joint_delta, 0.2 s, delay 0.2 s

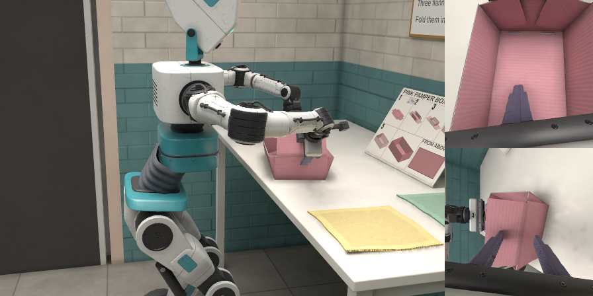R joints 103 84 -110 120 136 -48 26, 397 -185 108, 17 80 -57, -13 -56 -82, 70. L joints 90 30 -96 98 99 -61 -26, 456 -2 19, 0 -43 -90, -100 1 -1, 0. Torso joints 263. Base. Camera -202 -1582 536, 22 94 -27, 97 -22 1

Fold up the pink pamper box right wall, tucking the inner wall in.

R537447438507498560515503 L495497496496498502499501 B500500500
